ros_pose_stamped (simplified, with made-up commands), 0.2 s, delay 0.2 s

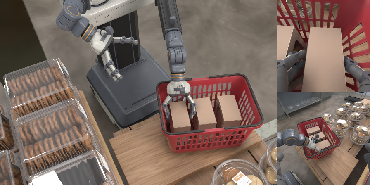R 576 -277 469, 60 53 -60, 66 -75 0, 126, tips 0 -92 134, 12 91 135, -12 91 135. L 696 -135 173, 53 -29 -80, -45 -89 3, 74, tips 0 48 146, 12 -44 147, -12 -44 147. Camera 1309 -607 1256, -57 28 -77, 51 86 -7
right_pose: {position: {x: 0.5759, y: -0.2767, z: 0.4686}, orientation: {x: -0.837, y: -0.315, z: -0.420, w: 0.157}}
right_gripper: {position: 0.1261}
right_thumb: {thumb_x: 0.0000, thumb_y: -0.0915, thumb_z: 0.1343}
right_index: {index_x: 0.0115, index_y: 0.0909, index_z: 0.1355}
right_middle: {middle_x: -0.0115, middle_y: 0.0911, middle_z: 0.1354}
left_pose: {position: {x: 0.6964, y: -0.1352, z: 0.1734}, orientation: {x: 0.924, y: -0.212, z: 0.305, w: 0.087}}
left_gripper: {position: 0.0741}
left_thumb: {thumb_x: 0.0000, thumb_y: 0.0476, thumb_z: 0.1457}
left_index: {index_x: 0.0115, index_y: -0.0435, index_z: 0.1470}
left_middle: {middle_x: -0.0115, middle_y: -0.0436, middle_z: 0.1468}

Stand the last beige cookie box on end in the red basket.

right_pose: {position: {x: 0.5757, y: -0.2768, z: 0.4688}, orientation: {x: -0.837, y: -0.314, z: -0.419, w: 0.157}}
right_thumb: {thumb_x: 0.0000, thumb_y: -0.0917, thumb_z: 0.1341}
right_index: {index_x: 0.0115, index_y: 0.0914, index_z: 0.1353}
right_middle: {middle_x: -0.0115, middle_y: 0.0905, middle_z: 0.1350}
left_pose: {position: {x: 0.6876, y: -0.1339, z: 0.2256}, orientation: {x: 0.924, y: -0.212, z: 0.306, w: 0.088}}
left_gripper: {position: 0.0775}
left_thumb: {thumb_x: 0.0000, thumb_y: 0.0480, thumb_z: 0.1456}
left_index: {index_x: 0.0115, index_y: -0.0461, index_z: 0.1470}
left_middle: {middle_x: -0.0115, middle_y: -0.0469, middle_z: 0.1468}
